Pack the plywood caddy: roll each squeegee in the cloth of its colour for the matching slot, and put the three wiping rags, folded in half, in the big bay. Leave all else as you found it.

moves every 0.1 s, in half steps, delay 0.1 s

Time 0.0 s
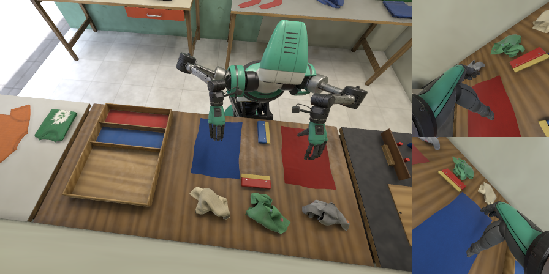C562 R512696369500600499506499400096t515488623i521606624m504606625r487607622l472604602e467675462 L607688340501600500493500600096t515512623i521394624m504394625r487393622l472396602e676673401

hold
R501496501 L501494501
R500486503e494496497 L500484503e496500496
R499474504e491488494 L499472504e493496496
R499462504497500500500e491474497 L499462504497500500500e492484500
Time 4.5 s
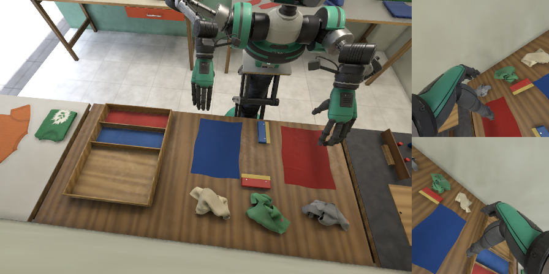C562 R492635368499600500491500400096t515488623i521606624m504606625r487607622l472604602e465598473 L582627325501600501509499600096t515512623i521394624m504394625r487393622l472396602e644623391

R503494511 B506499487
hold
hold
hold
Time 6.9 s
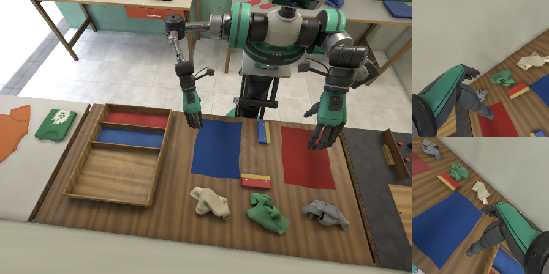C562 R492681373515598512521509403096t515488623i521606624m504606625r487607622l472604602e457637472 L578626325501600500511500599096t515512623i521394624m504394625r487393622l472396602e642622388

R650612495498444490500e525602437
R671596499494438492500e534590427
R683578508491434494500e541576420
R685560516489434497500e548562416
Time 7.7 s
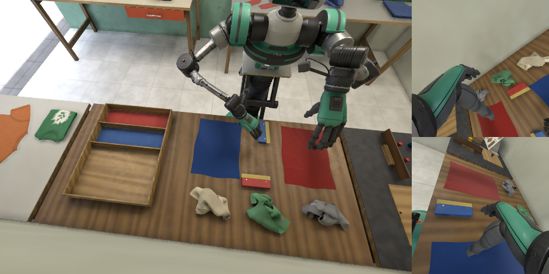C562 R561710379506599511590500456096t515488623i521606624m504606625r487607622l472604602e475665440 L579626325501600500511499599096t515512623i521394624m504394625r487393622l472396602e642623388

R607516542486452503500e546508444
R584514540486460503500e539504457
R561508532489468503500e531502468
R540506525493478502500e521502479
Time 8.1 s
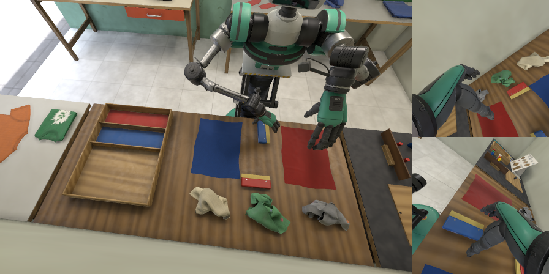C562 R579713386500600502599500485096t515488623i521606624m504606625r487607622l472604602e483666430 L579626325501600500511499599096t515512623i521394624m504394625r487393622l472396602e642622388

R520504514497488500500e510500487
hold
hold
hold
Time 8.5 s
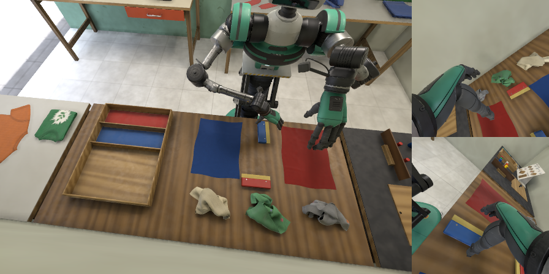C562 R582713388500600500600500491096t515488623i521606624m504606625r487607622l472604602e485666428 L579626325501600500511499599096t515512623i521394624m504394625r487393622l472396602e642623388

hold
L496512499t500497501i500503501m500504500r500504500l500503502
L491528494t500496501i500505501m500505500r500505500
L487546490t500495501m500505500r500505500l500503502
L483560486t500496501i500505500m500505500r500505500l500503502
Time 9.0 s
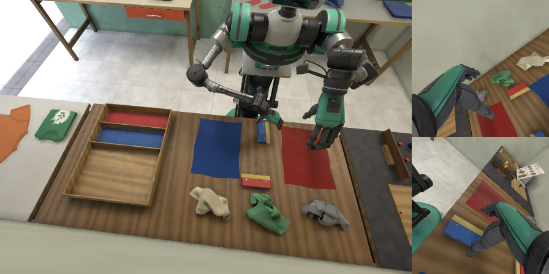C562 R582713388500600500600500491096t515488623i521606624m504606625r487607622l472604602e484666428 L577630324501600500511499599096t515509624i521399625m504398625r488397622l472398604e642625388

L479578485t500495501i500502500m500501500r500503500
L474590483500498500500t500488502i500506501m500503500
L474596483t500498500i500502500m500501500
L474596483499498501500t500494501i500505501m500503500
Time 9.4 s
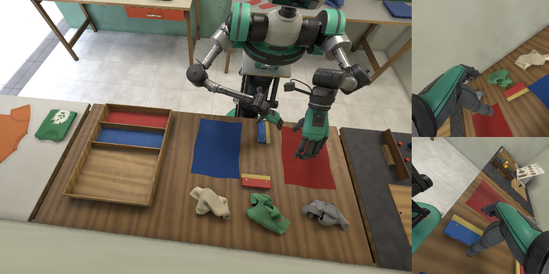C562 R582713388500600500600500491096t515488623i521606624m504606625r487607622l472604602e484666428 L573646321501600501511499599083t515500626i521404626m504401625r488401622l472401605e640634387

L477598483t500505499i500497500m500501500e496542504
L479598485m500499500e494538506
L480598486i500497499m500499500e492538506
L481600488
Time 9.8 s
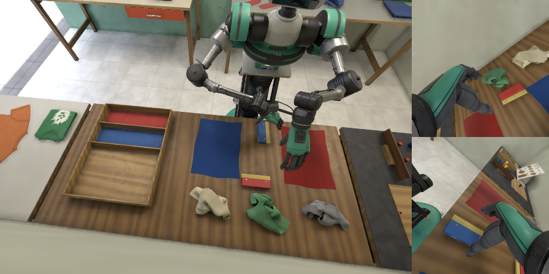C562 R582713388500600500600500491096t515488623i521606624m504606625r487607622l472604602e484666428 L568666318501600500510500599086t515503625i521402626m504402625r488401622l472401605e638642388

L483600489
L483598489499498501500
L484600490
L486600492
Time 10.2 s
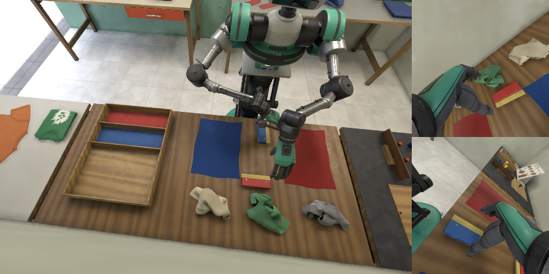C562 R582713388500600501600500491096t515488623i521606624m504606625r487607622l472604602e484666428 L564687315500600500510500600087t515504625i521402625m504402625r488401622l472401605e635651391

L489600492
L487598493e475526512
L490588493
L491572494
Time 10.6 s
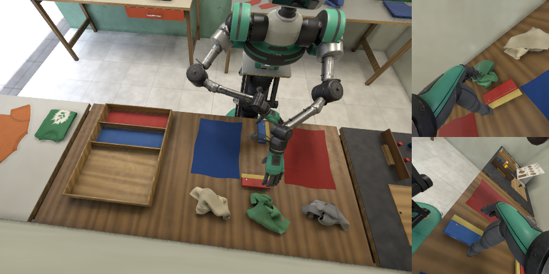C562 R582713388500600500600500491096t515488623i521606624m504606625r487607622l472604602e484666428 L562707314500600500510500599087t515504625i521402625m504402625r488401622l472401605e630657393

L494556497
L497538500
L499520501
hold
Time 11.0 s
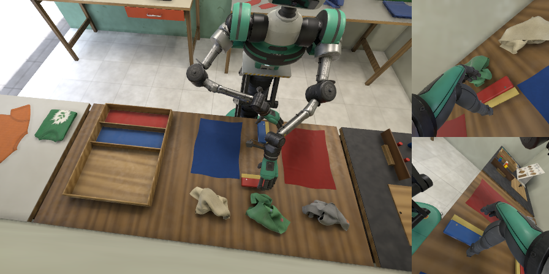C562 R582713388500600501600500491096t515488623i521606624m504606625r487607622l472604602e484666428 L561718313500600500510500599087t515504625i521402625m504402625r488401622l472401605e627660395

hold
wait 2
R500506500t500502501i500498501m500497500r500497500l500498501 L500504500
R500514500t500505501i500495501m500495500r500495500l500497502 L500510500
R500524500t500504501m500495500r500495500 L500518500
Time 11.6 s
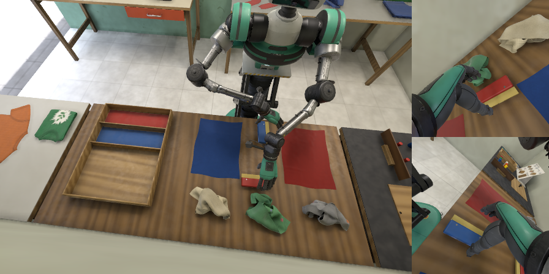C562 R582714388500600501600500491096t515489623i521605625m504605625r488605622l472603603e485666429 L561719313500600500510500600087t515504625i521402625m504402625r488401622l472401605e626660395

R501530499t500505501i500495500m500495500r500495500 L500522500
R501538499t500506501i500498500m500499500l500497502 L499530501
R500546500t500513502i500494501m500498500 L499536501
R500550500t500502500i500498500 L497538503e486502503
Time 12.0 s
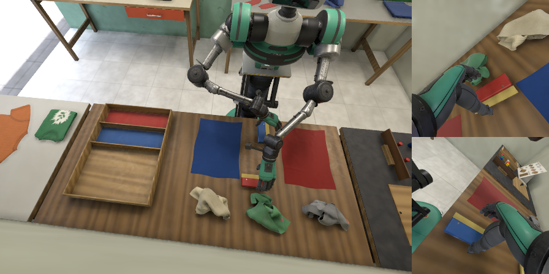C562 R582721387500600501600500491088t515496625i521599625m504600625r488599622l472600605e486669430 L561724313500600500510500599087t515504625i521402625m504402625r488401622l472401605e624661396

R501548499t500497499i500501500m500498500 L499536501e486496500
R501542499i500503500 L499530501500502500500e484496502
R500534500i500502500 L500526500e486498503
R499526501 L500520500e489500503
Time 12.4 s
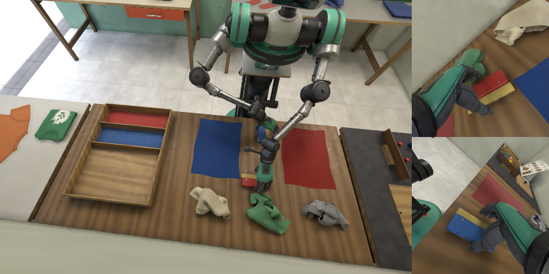C562 R582730387500600501600500491088t515496624i521599626m504598625r488599622l472599605e487672431 L560731313500600500511500599087t515504625i521402625m504402625r488401622l472401605e621661397

R500520500 L499514501e490500502
R500510500 L499506501
hold
hold
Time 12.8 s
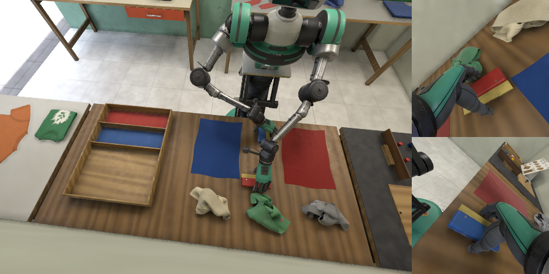C562 R582734387500600501600500491088t515495624i521598626m504598625r488599622l472599605e488673431 L560734313500600500511500599087t515504625i521402625m504402625r488401622l472401605e620661397

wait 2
L500500500
Rt500506500i500496500m500495500r500495500l501498501 Lt500497499i500506500m500505500r500505500l500502501
hold
Ri500496500m500495500r500495500l500498501 Lt500496500i500505500m500505500r500505500l500502501
